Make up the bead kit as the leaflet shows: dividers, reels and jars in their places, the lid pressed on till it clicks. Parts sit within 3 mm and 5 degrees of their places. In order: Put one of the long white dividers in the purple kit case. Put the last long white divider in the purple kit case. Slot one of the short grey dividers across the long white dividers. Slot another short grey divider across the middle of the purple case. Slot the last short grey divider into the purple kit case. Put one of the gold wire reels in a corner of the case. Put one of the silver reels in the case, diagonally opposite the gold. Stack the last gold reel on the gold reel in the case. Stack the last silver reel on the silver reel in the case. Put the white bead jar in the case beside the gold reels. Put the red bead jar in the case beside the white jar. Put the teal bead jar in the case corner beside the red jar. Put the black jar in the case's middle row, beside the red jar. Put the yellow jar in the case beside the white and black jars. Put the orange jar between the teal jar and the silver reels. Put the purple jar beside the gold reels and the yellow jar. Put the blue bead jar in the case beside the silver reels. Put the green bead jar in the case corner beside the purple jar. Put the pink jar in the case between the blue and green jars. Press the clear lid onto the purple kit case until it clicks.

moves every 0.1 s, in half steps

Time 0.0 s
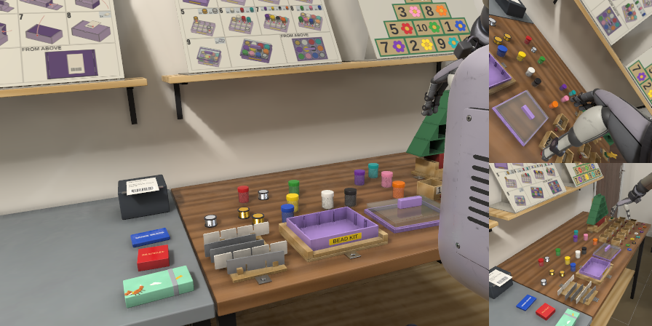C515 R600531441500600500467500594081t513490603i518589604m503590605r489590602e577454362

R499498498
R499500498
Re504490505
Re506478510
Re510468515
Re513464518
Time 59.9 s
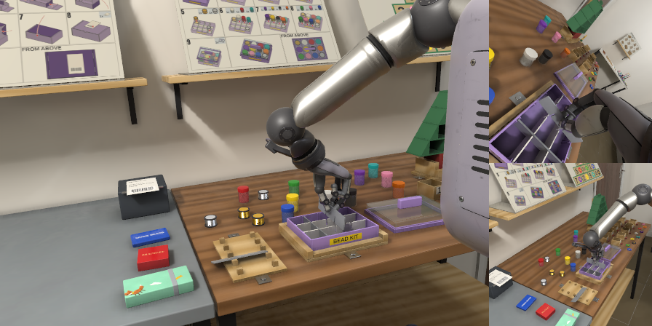C515 R540572429502600501595498531000t513532604i520544605m506544606r491535551e576487400

R497498500505496490500
R499498498503498492500
hold
hold
hold
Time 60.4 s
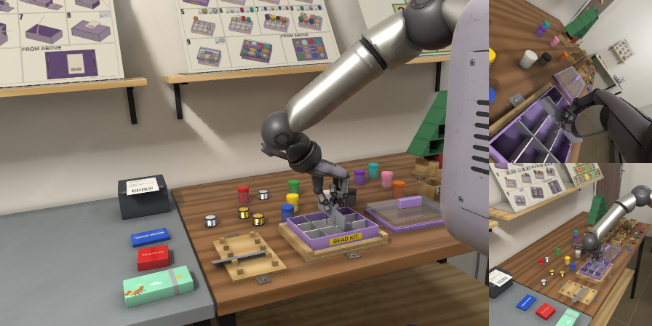C515 R540572429507600503594493532000t513532604i520544605m506544606r491535551e573488399

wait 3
R499498498501498502500
hold
R500502500
R500506500502500499500
R500508497
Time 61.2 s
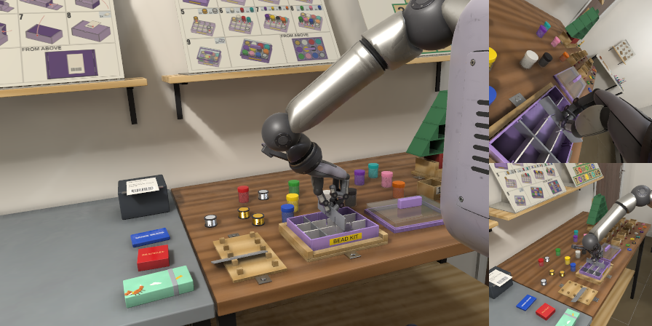C515 R540573429507600503594493533000t513532604i520544605m506544606r491535551e573488399

R499506496
R500504494
R502504493
R502506496
R500508497497500500500
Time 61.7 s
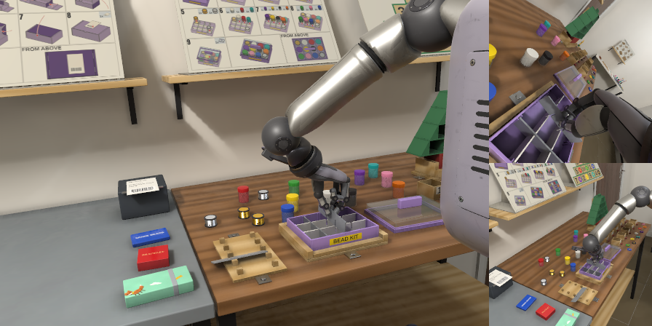C515 R540574429507600503594492533000t513532604i520544605m506544606r491535551e572489399

R498508501493500498500
R497508503487500498500
R498506501489500496500
hold
hold
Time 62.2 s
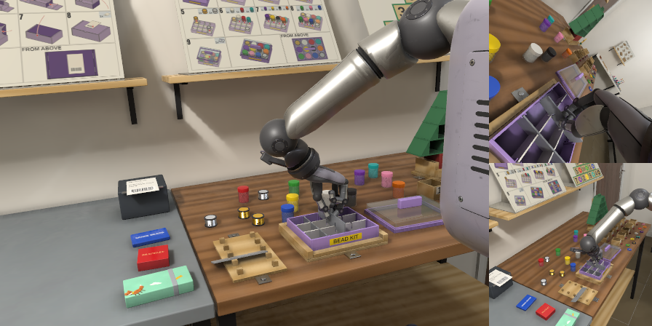C515 R540576429509600497594493534000t513532604i520544605m506544606r491535551e572491399

hold
hold
R500504500498500501500
R498510501497498500500
R498516501
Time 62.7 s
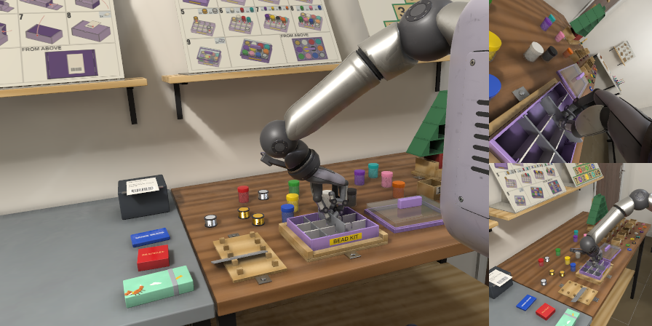C515 R540577429508600496594493534000t513532604i520544605m506544606r491535551e571492399

R498516501
R500516500
R499516498
R500514497
R499510498t500503499i500499500
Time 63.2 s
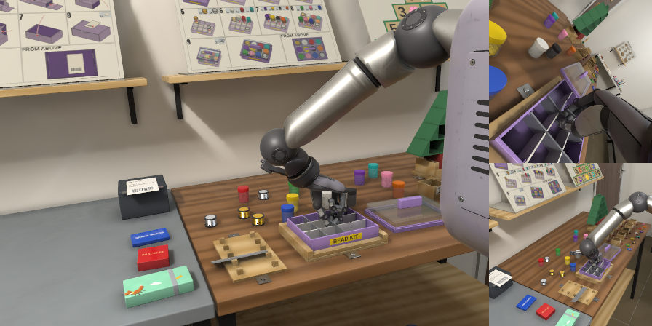C515 R540580429509600496594493534000t513532604i520544605m506544606r491535551e570495399

Rt500501500m500499500
Rt500499500i500501500m500501500
Rt500498500i500502500m500502500
Rt500497500i500504500m500504500
Rt500497500i500503500m500503500
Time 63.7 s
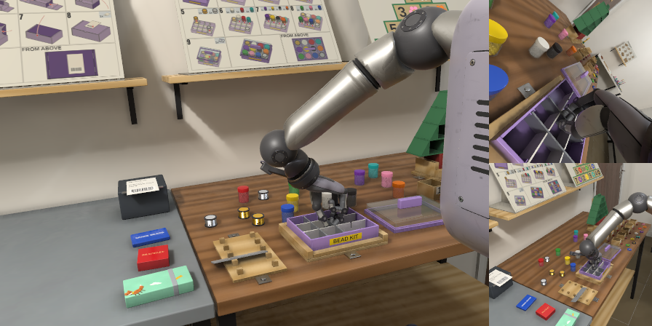C515 R540581430509600496594493534005t513530604i520547606m506547606r491535551e570495399

Rt500499500i500503500m500504500r500499502
Rr500499503
Rr500499504
hold
hold
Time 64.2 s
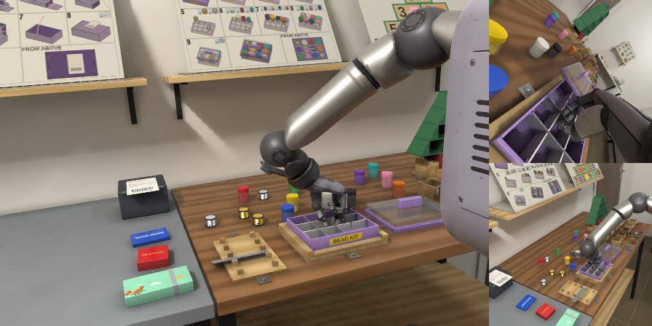C515 R540581430509600496594493534008t513529604i520549606m506550606r492534555e570495399

R500482497r500500501e510496505
R499466496498498501500t500496501i500504500m500504500e511482504
R491446492498486501500t500488501i500512500m500512500e513464499
R481440487497474503500t500488500
R466446479498466504500
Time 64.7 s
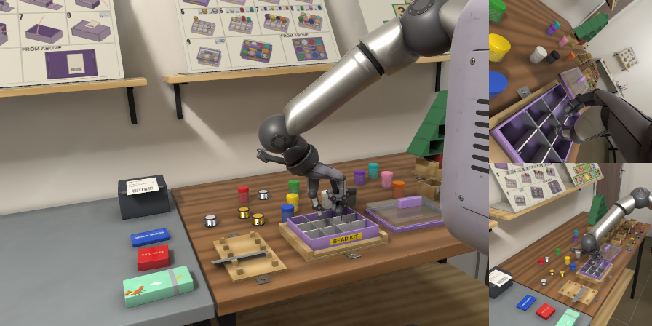C515 R538573428508600496590495543028t513519605i520560606m506561606r492534555e572490399

R458460476498462504500
R456476475498460504500
R459486478498456504500
R459492478498454504500
R458494476498452504500e498488494
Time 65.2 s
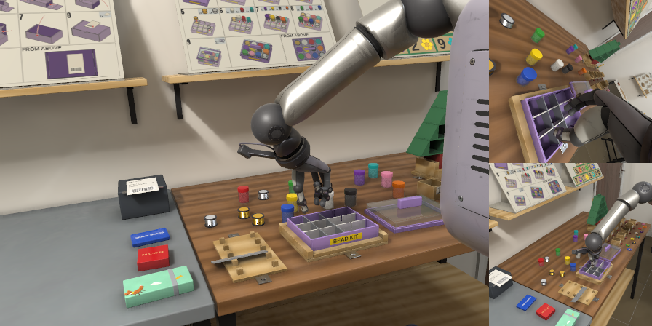C515 R529568424506600497573498568032t513517604i520561606m506562606r492534555e571483397

R451496471498452504500
R444496469498452504500
R437498465498452504500
R433498463500452506500
R432498462500452506500
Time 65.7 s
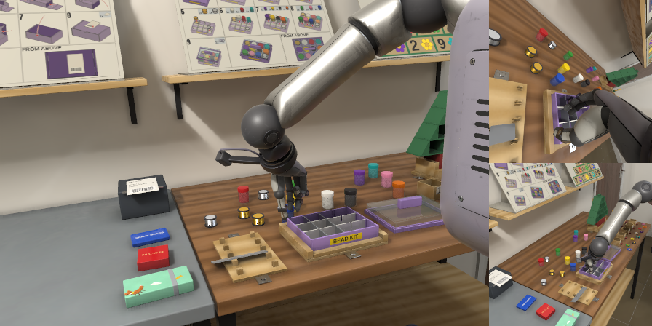C515 R517568418504600497545500589032t513517604i520561606m506562606r492534555e567482394

R433498463501452504500e478500487
R436498466500452503500e481504490
R438500466500452503500
R445502471500452506500
R456504475501452504500
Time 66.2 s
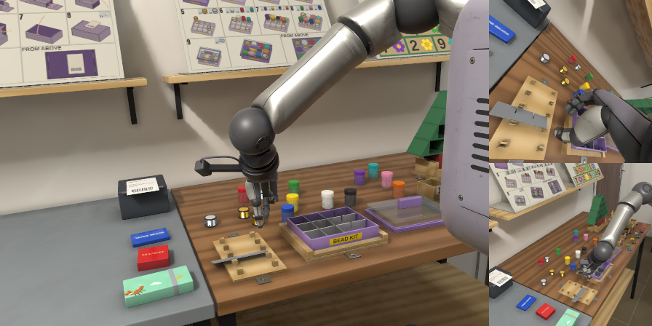C515 R504568411502600499511501599032t513517604i520561606m506562606r492534555e563482392

R462506478501454504500
R463512479500456503500
R460528479500456503500e491520502
R459542478500456503500
R469550482501462504500
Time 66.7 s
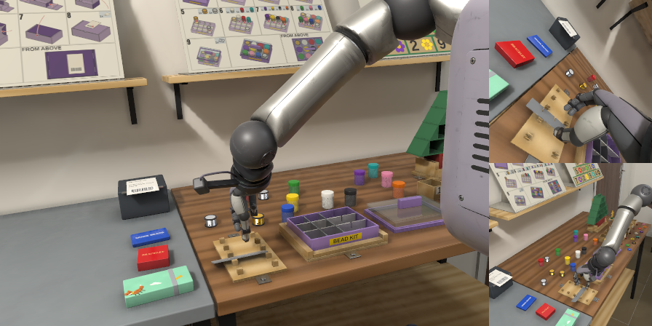C515 R495573407501600499479501598032t513517604i520561606m506562606r492534555e561484391

R482546489500472503500
R495530494501484502500
R499514498
hold
hold
hold
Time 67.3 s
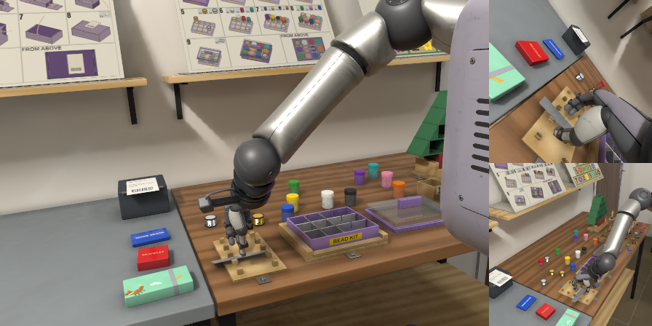C515 R494579406500600500469500595032t513517604i520561606m506562606r492534555e560487391

R505502509
R512508519
R514514525
R514518522
R508522512
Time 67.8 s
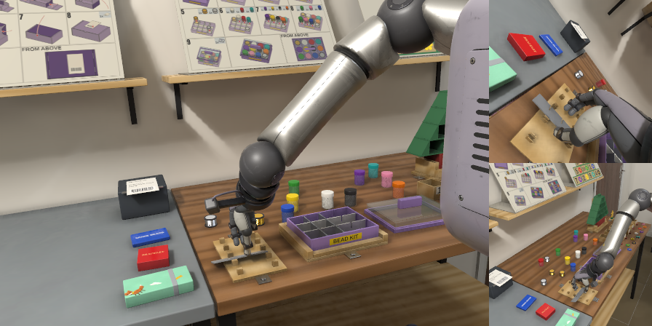C515 R496581410500600500469500595032t513517604i520561606m506562606r492534555e561488393

R504522505
R500522500
R500520500m500499500
R497512503
R498506507t500501500i500499500
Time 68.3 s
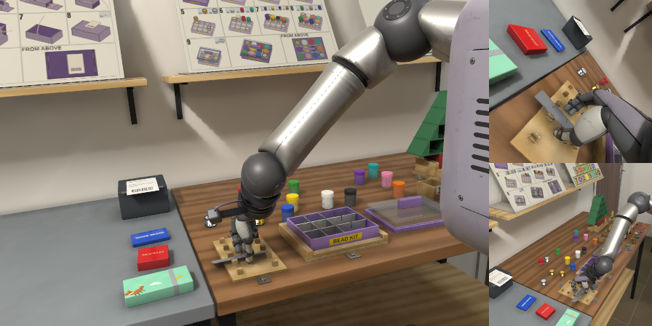C515 R496585411500600500469500595032t513517604i520561606m506561606r492534555e560491393

R497500508t500505499i500497499m500497499r500500499
R498496510r500500498
R497492508r500500497
R498486507t500502500i500499500
R498484504t500500501i500499501m500498501r500500502
